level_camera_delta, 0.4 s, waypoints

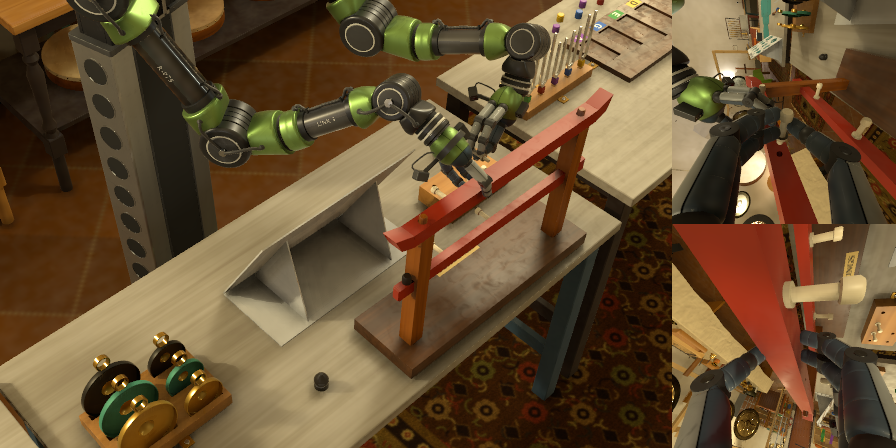R 273 1220 1259, 54 84 -1, -51 33 79, 31, tips 0 -24 145, 12 24 146, -12 24 146. L 287 1227 1370, -53 32 -79, 26 94 20, 5, tips 0 11 145, 12 -11 147, -12 -10 146. Base. Camera 1587, 1 72 69, 100 -1 0

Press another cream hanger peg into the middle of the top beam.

R500500500500501500486t500520493i500485495m500484496 L508499491500501499495t500491496i500510496m500507497 B500500500
